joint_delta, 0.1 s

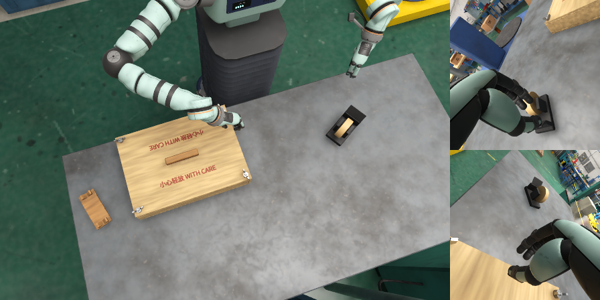R joints 59 72 -56 109 120 -64 -14, 451 -193 996, 0 0 -100, 28 96 0, 21, tips 13 22 104, 18 56 106, 3 56 105. L joints 55 95 -43 131 104 -62 38, 407 248 1083, 0 0 -100, -81 58 0, 21, tips 13 -23 104, 18 -56 105, 3 -56 105. Torso joints 291. Base. Camera 864 -357 2091, -29 10 -95, 30 95 1

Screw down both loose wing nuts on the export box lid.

R503490498483505494493501t500500500i500500499m500500500 L504486495486500492497501t500500500i500500500m500500500 B449499501
